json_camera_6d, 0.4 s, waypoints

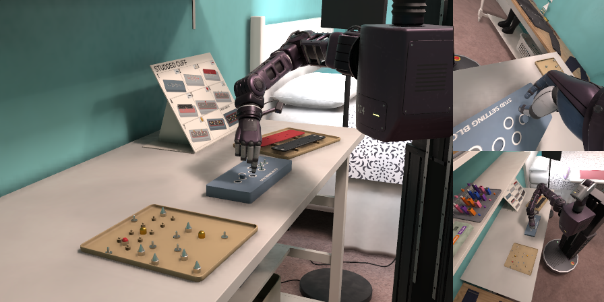R 67 38 1356, 0 96 28, -4 28 -96, 7, tips 12 26 104, 13 53 105, 5 37 62, -8 34 55, -18 33 50. Base. Camera 475, 0 -96 -27
{"arm": {"position": [0.067, 0.038, 1.356], "rotation": [0.999, 0.014, -0.032, -0.035, 0.281, -0.959], "gripper": 0.007, "thumb": [0.012, 0.026, 0.104], "index": [0.013, 0.053, 0.105], "middle": [0.005, 0.037, 0.062], "ring": [-0.008, 0.034, 0.055], "little": [-0.018, 0.033, 0.050]}, "base": [0.000, 0.000, 0.000]}

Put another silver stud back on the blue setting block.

{"arm": {"position": [0.025, 0.083, 1.200], "rotation": [0.999, 0.014, -0.033, -0.035, 0.273, -0.962], "gripper": 0.007, "thumb": [0.012, 0.026, 0.104], "index": [0.013, 0.052, 0.105], "middle": [0.005, 0.037, 0.061], "ring": [-0.008, 0.033, 0.055], "little": [-0.017, 0.033, 0.050]}, "base": [0.000, 0.000, 0.000]}
